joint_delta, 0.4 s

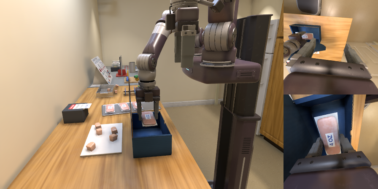R joints -56 55 27 52 0 46 -40, 347 240 117, 0 1 -100, -99 -11 0, 58. L joints 53 5 5 118 0 51 -53, 247 439 368, 0 0 -100, 0 100 0, 94. Torso joints 863. Base. Camera 341 926 423, 4 -96 -29, -100 -3 -4

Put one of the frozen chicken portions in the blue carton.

R498603487440500470502496 L500500500500500500500500
